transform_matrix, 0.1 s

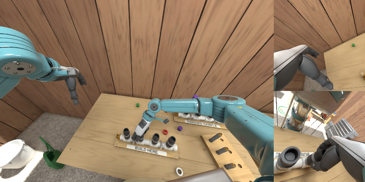R 336 -79 126, 1 0 -100, -51 86 -1, 43, tips 15 18 124, 22 76 125, 4 76 125. L 440 172 439, 0 0 -100, -100 0 0, 96, tips 15 12 123, 21 -106 124, 4 -106 125. Base. Camera 122 -15 701, 72 -13 -68, -17 -98 0
right matrix: -0.861 -0.508 0.009 0.336 -0.509 0.861 -0.002 -0.079 -0.006 -0.007 -1.000 0.126; gripper: 0.043; thumb: 0.015 0.018 0.124; index: 0.022 0.076 0.125; middle: 0.004 0.076 0.125
left matrix: 0.001 -1.000 0.000 0.440 -1.000 -0.001 0.001 0.172 -0.001 0.000 -1.000 0.439; gripper: 0.096; thumb: 0.015 0.012 0.123; index: 0.021 -0.106 0.124; middle: 0.004 -0.106 0.125
base: 0.000 0.000 0.000

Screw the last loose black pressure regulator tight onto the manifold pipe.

right matrix: -0.558 -0.830 0.009 0.336 -0.830 0.558 0.002 -0.079 -0.006 -0.007 -1.000 0.128; index: 0.021 0.076 0.125
left matrix: 0.001 -1.000 -0.001 0.441 -1.000 -0.001 0.000 0.172 0.000 0.001 -1.000 0.439
